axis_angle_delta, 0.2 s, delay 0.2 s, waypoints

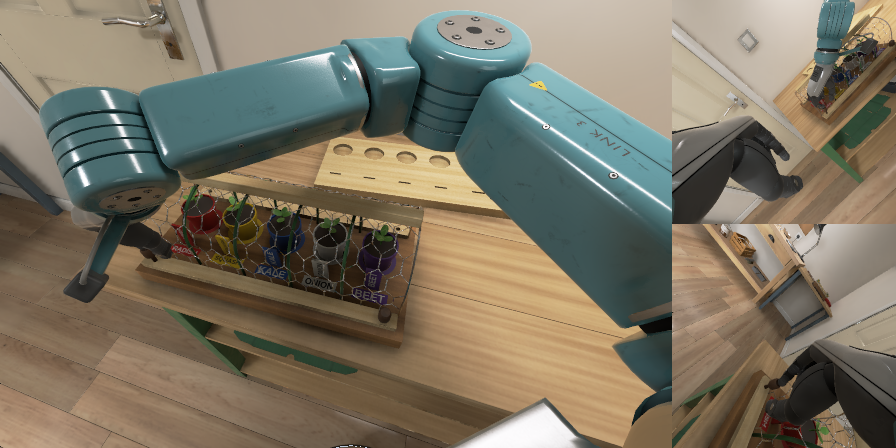R 498 133 84, 15 -9 -98, 65 76 3, 14, tips 15 26 124, 15 65 124, 7 43 74. L 447 382 239, 0 0 -100, -77 64 0, 15, tips 15 -25 124, 15 -68 125, 6 -43 74. Base. Head -20 50. Camera 200 -27 400, 60 -22 -77, -34 -94 0

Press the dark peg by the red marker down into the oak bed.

right position: 0.0 -0.3 -1.9; rotation: -0.82 0.56 0.06 1.1; gripper: 1.6; thumb: 0.0 0.0 0.0; index: 0.0 0.5 0.2; middle: 0.0 0.0 -0.1
left position: 0.1 0.1 -0.2; rotation: -0.15 0.99 -0.03 0.1; gripper: 1.6; thumb: 0.0 0.0 0.0; index: 0.0 0.0 0.0; middle: 0.0 -0.1 0.0
base: -0.1 0.0 0.0
head: 0.1 0.0
